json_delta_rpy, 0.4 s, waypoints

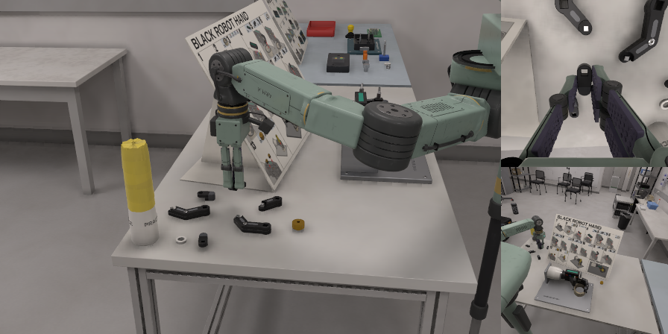R 730 89 73, 0 0 -100, 7 100 0, 17. Base. Camera 512 1155 609, 15 -89 -43, -99 -16 -2

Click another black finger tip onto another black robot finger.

{"arm": {"position": {"x": -2.3, "y": 9.0, "z": 4.1}, "rotation": {"roll": 0.0, "pitch": 0.1, "yaw": 40.5}, "grip": 0.00}, "base": {"forward": -0.1, "left": -0.1, "turn_left": 0.0}}
